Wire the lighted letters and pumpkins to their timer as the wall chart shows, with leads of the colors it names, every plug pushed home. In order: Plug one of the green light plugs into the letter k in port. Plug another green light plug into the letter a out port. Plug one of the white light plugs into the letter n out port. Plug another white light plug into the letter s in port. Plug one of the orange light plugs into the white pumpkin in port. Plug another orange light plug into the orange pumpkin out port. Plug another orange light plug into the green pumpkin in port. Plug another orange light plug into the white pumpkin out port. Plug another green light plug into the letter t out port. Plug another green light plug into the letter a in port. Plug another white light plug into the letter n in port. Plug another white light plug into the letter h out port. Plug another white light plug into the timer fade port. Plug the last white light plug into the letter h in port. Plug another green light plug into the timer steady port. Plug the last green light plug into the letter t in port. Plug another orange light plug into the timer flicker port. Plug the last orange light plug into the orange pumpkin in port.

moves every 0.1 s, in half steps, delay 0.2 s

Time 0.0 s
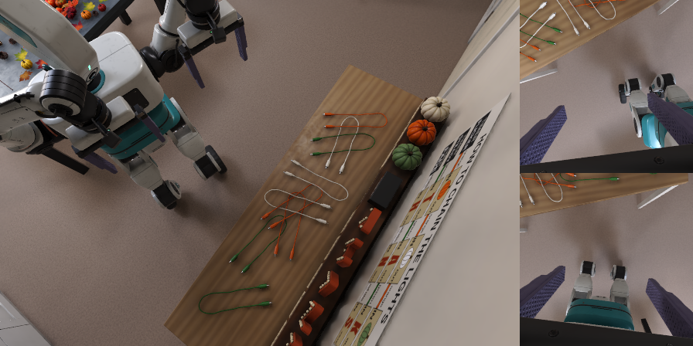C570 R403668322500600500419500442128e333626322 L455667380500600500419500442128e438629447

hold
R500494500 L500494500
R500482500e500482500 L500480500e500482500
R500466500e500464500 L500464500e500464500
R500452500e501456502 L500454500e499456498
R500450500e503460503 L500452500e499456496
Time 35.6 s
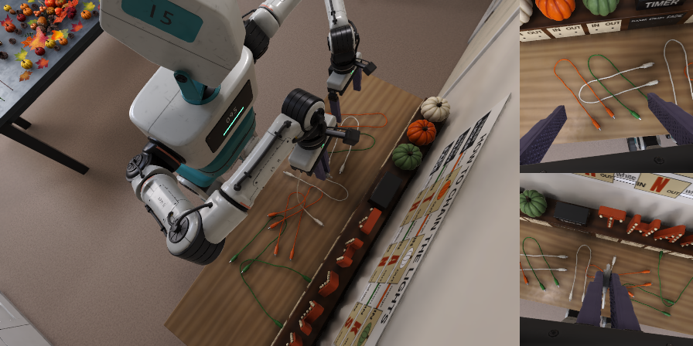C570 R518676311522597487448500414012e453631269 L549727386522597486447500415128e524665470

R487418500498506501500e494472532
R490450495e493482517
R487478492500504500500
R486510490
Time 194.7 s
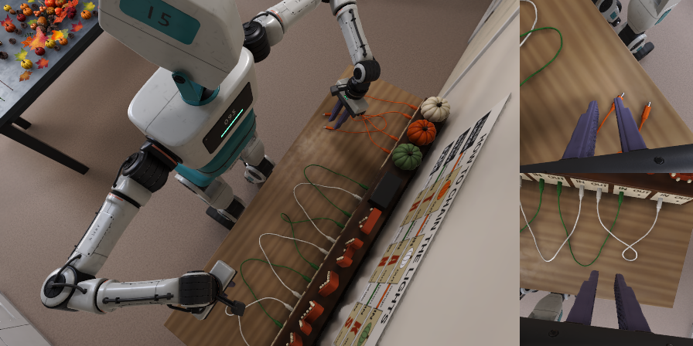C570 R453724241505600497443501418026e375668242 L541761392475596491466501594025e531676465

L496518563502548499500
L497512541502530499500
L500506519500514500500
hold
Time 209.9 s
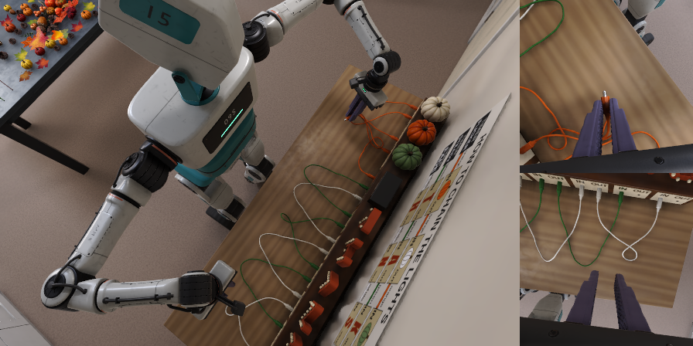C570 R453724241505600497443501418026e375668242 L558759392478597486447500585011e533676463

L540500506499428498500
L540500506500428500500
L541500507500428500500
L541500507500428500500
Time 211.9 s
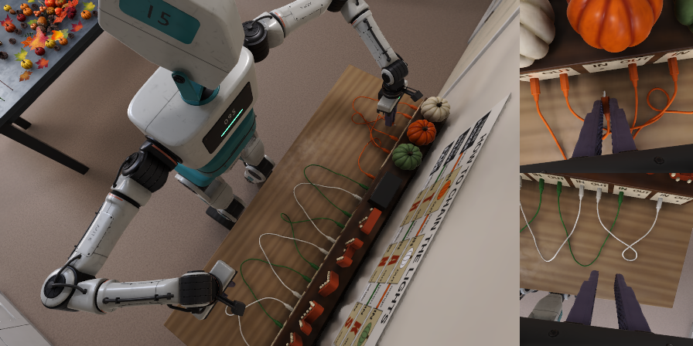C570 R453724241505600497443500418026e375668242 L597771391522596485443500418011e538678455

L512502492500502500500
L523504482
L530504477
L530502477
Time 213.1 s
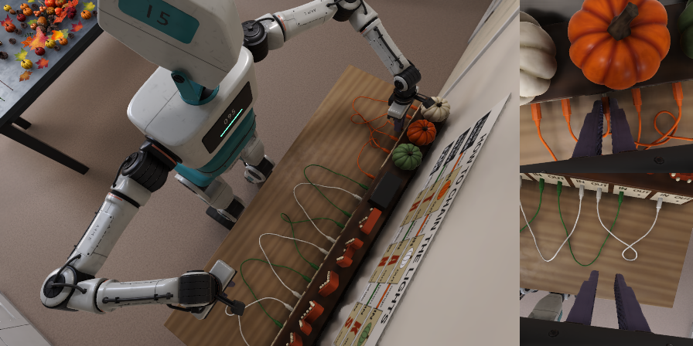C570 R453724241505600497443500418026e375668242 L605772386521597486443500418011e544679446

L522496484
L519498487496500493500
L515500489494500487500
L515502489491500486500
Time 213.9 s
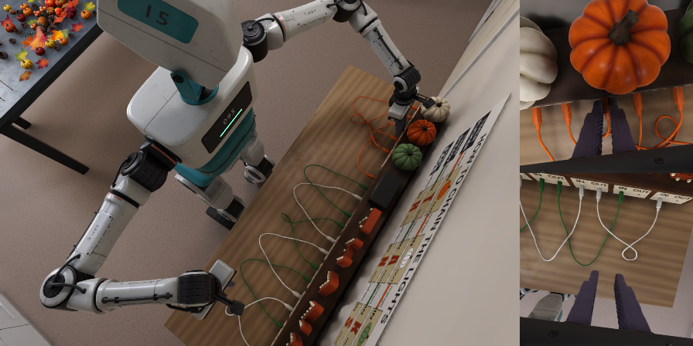C570 R453724241505600497443501418026e375668242 L606772385524596484443501418011e543679447

L494500502504500505500
L494500502
hold
hold
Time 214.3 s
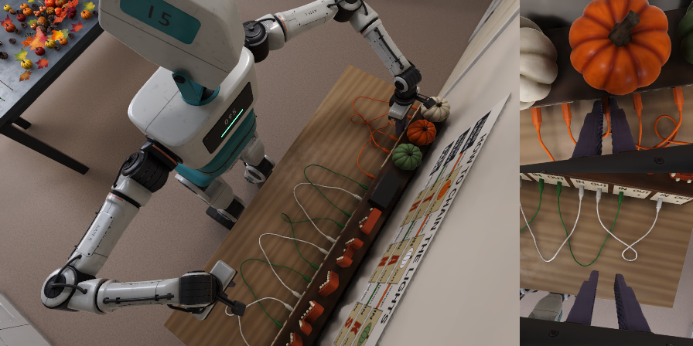C570 R453724241505600497443500418026e375668242 L606772385522596485443501418011e544679446

L494500502501500502514
hold
hold
hold
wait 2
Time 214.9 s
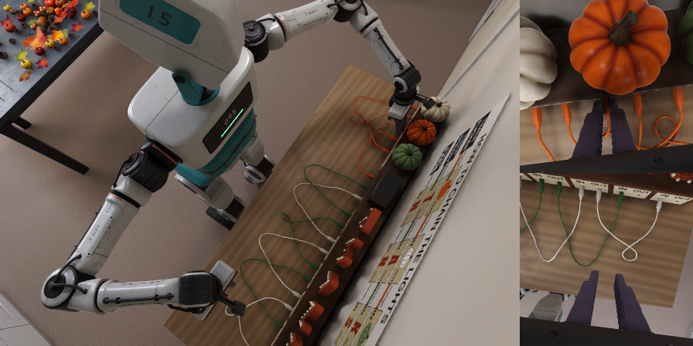C570 R453724241505600497443500418026e375668242 L606772385522596485443500418017e544679446

hold
hold
L497482503
L488462508e492482520
L468438524e472474543
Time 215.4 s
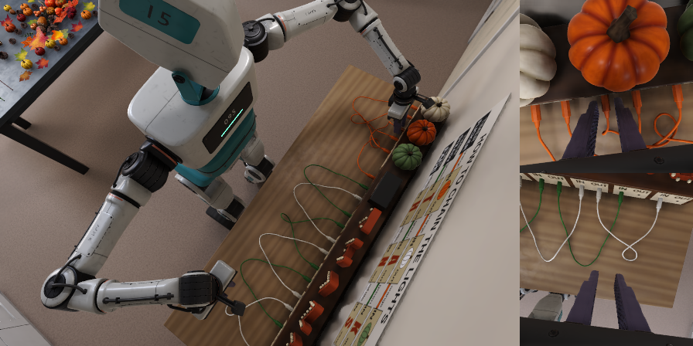C570 R453724241505600497443500418026e375668242 L605771385521597485443500418025e543679447

L443424538
L422424552
L413428561501500502540
L408432565501500502540
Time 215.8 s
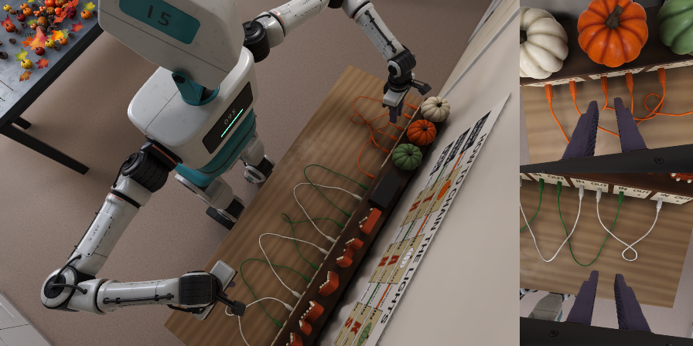C570 R453724241505600497443501418026e375668242 L596757391522596485443501418025e538675456

L405434564499502503540
L409436560499502504540
L415440556501500504540e422532545
L436456543
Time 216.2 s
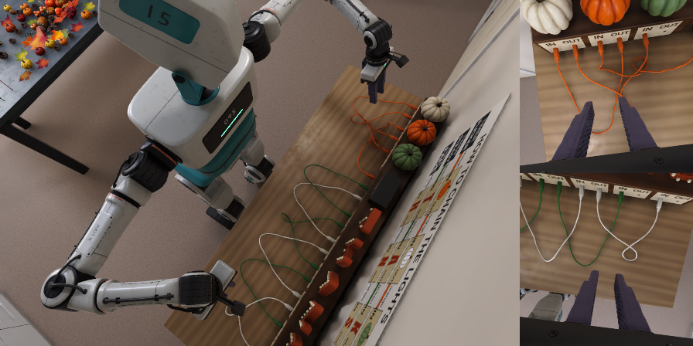C570 R453724241505600497443501418026e375668242 L577742406522596484443500418051e520677475

L461474528
L481488513
L493498504
hold
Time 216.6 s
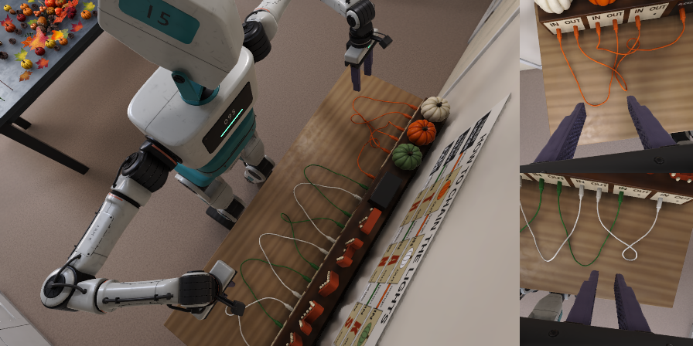C570 R453724241505600497443501418026e375668242 L565734414521596485443500418079e506683483

hold
L500500500
hold
hold
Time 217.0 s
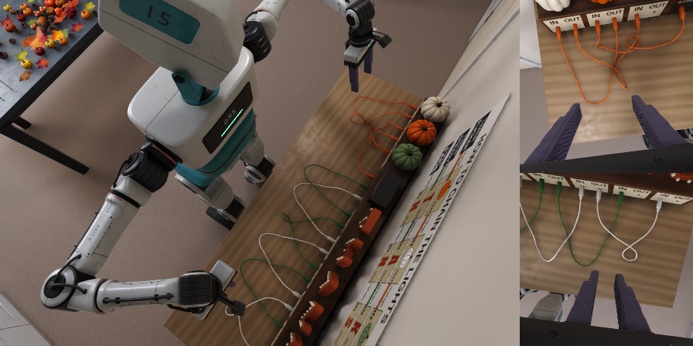C570 R453724241505600497443500418026e375668242 L564734414521597485443500418080e506683483

hold
hold
hold
hold
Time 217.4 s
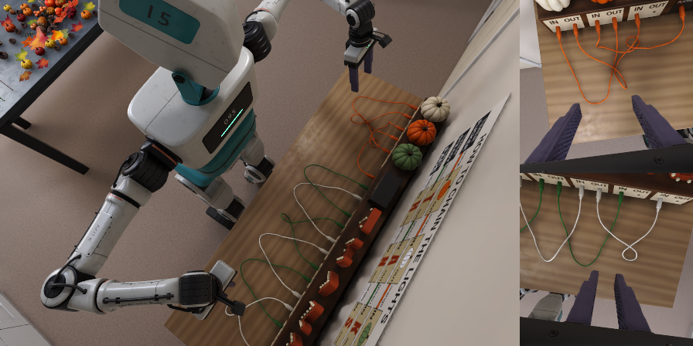C570 R453724241505600497443500418026e375668242 L564734414521597485443500418080e506683483

done
